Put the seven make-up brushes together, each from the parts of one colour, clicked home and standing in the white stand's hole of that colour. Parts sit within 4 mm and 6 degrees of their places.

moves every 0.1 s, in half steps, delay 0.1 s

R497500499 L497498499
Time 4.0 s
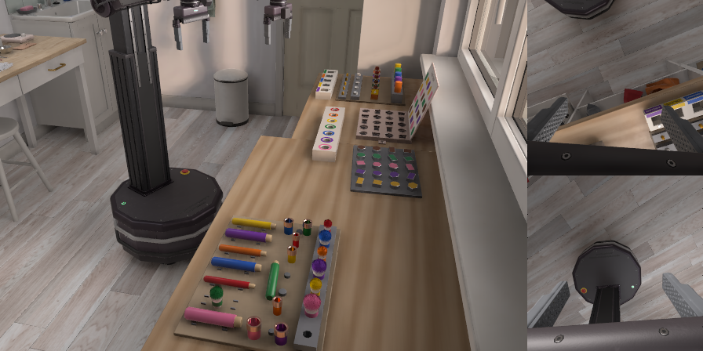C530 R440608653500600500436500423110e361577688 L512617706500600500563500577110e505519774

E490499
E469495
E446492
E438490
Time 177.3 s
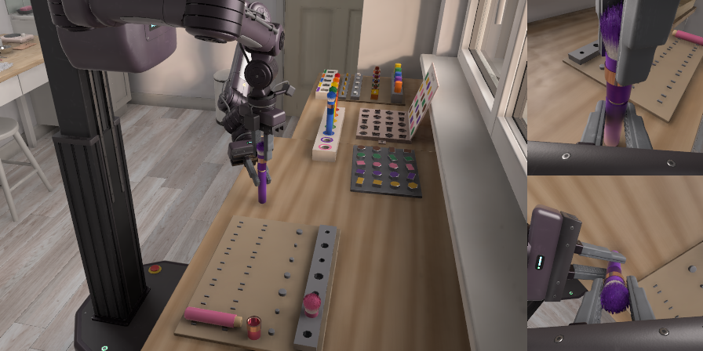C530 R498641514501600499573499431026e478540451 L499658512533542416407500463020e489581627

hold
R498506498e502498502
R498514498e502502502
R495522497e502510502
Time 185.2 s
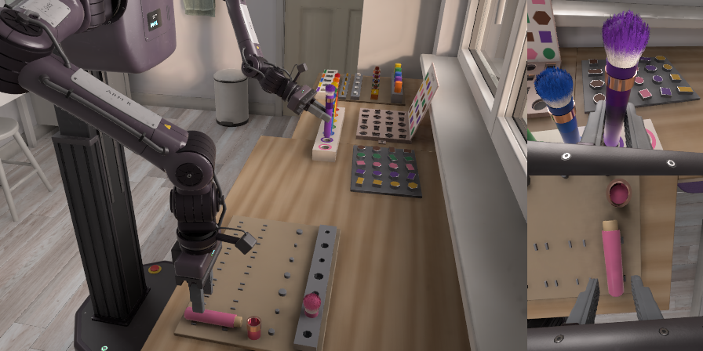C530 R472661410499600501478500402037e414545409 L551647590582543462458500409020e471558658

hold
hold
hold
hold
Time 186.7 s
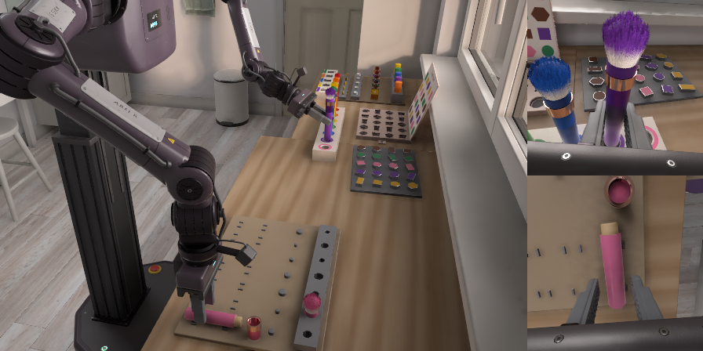C530 R472668410500600500478500403037e416547409 L551650590583542462458500409020e472560656

R498516502 L498530500
R498508500 L500526500
R500500500 L498514502
L498506500
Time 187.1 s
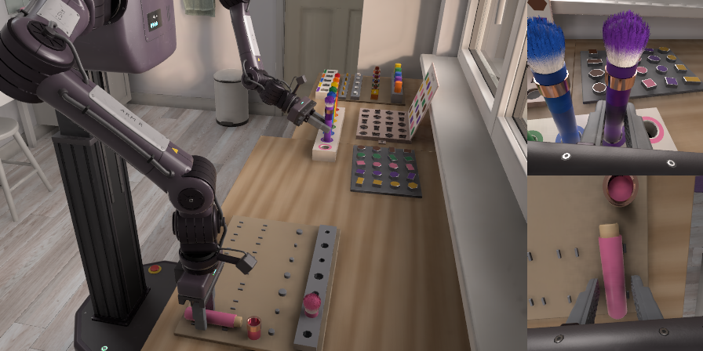C530 R472671410500600500478500403037e419549409 L551656590583541462458500409020e475564653

L498500500
hold
R498498500498502500463 L498498500500500500515
hold
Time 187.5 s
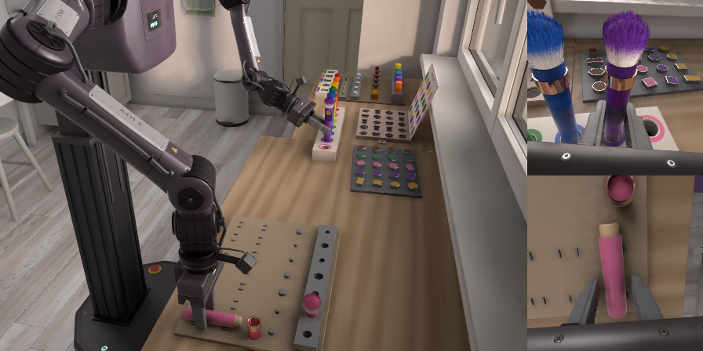C530 R472671410500600500477500403037e419549409 L551657590583541462458500409020e475565653

R500498502500500500500
hold
R498500500
L498500502
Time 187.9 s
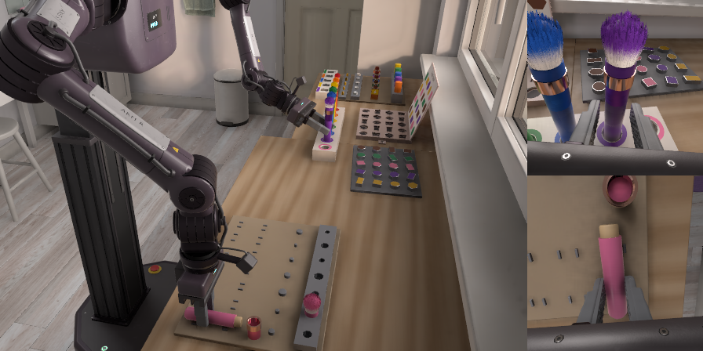C530 R472671410500600500477500403022e419549409 L551657590583541462458500409035e475565653

R498498500 L497498503
R498484502 L487492507
R500470508502498498500 L474486510500500500506
R504458526503494495500 L456480504496504501500
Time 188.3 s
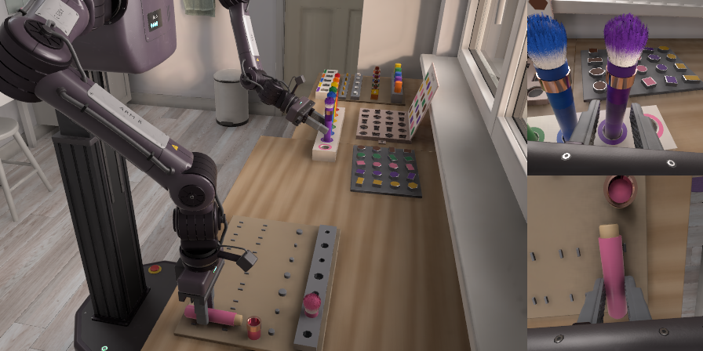C530 R473669410500600500477500403022e418548409 L549656591583541462458500409035e474564654

R507452548505488493500 L445476492490508500500
R515462577506482490500 L448480471480514502500
R521476596508478488500 L456488448475518506500
R525482605509474486500 L461490435473520506500e512506491
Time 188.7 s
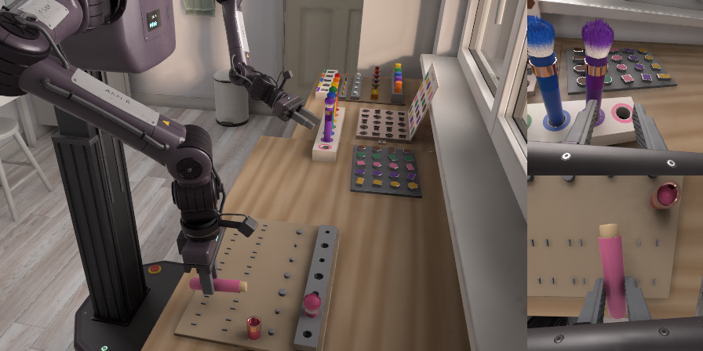C530 R475661423506600504488505401022e412546409 L538651587579538451451490413041e470562657

R524484607509474484500 L460490431473522506500
R524484607508474482500 L460490431473524506500
R521484606508474482500 L459490433473524508500
R521482606506476482500 L459488433474524510500
